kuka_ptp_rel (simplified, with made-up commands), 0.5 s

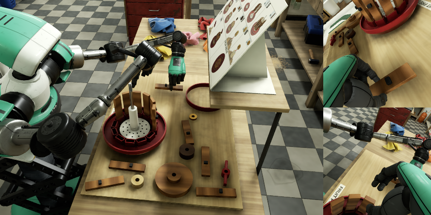R joints 124 21 -83 74 138 -82 -27, 465 59 239, -29 4 -96, -4 100 5, 34, tips 15 22 125, 23 71 126, 6 72 126, -10 41 65, -21 39 59. L joints 82 43 -40 62 99 -104 -69, 587 282 55, -7 -5 -100, -2 100 -5, 12, tips 15 -28 124, 15 -67 126, 6 -44 67, -9 -40 59, -21 -39 54. Torso joints 153. Base. Camera 652 -749 826, -8 75 -66, 99 10 -1

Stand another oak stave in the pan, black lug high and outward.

R: PTP_REL {A1 6.94, A2 6.40, A3 -4.07, A4 6.50, A5 -7.19, A6 12.83, A7 18.83}
R: SET_ring({ring_x 0.0, ring_y -1.0, ring_z 0.5})
R: SET_little({little_x 0.8, little_y -0.2, little_z 1.1})
L: PTP_REL {A1 -0.24, A2 -11.47, A3 3.11, A4 -8.92, A5 10.11, A6 -0.58, A7 23.23}
L: GRIP(0.0)
L: SET_middle({middle_x 0.1, middle_y -0.6, middle_z -3.1})
L: SET_ring({ring_x -0.8, ring_y -1.5, ring_z -1.8})
L: SET_little({little_x 0.0, little_y -1.0, little_z -1.0})
